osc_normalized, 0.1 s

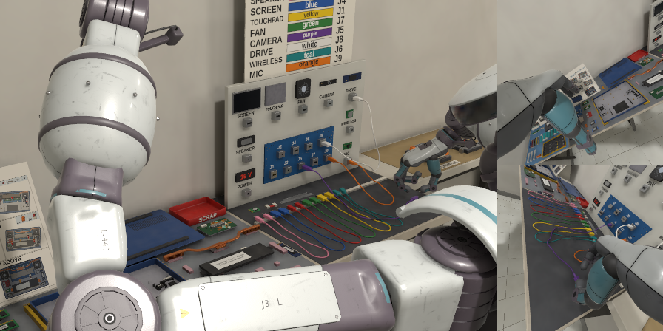R 782 -634 30, -1 7 -100, 65 76 5, 13, tips 24 35 133, 26 82 135, 9 54 93. L 608 460 483, 0 0 -100, -100 0 0, 119, tips 21 14 152, 30 -130 154, 6 -130 154. Base. Camera -397 959 887, 72 -58 -38, -63 -78 1

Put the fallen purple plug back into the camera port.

[0.000, -0.001, 0.004, -0.001, 0.001, -0.112, 0.79, 0.000, 0.000, 0.000, 0.000, 0.000, 0.000, 0.000, 0.000, 0.000, 0.000, 0.000, 0.000, 0.000, 0.000, 0.000, -1.00, 0.000, 0.000, 0.000, 0.000, 0.000, 0.000, 0.000, 0.000, 0.000, 0.000, 0.000, 0.000]
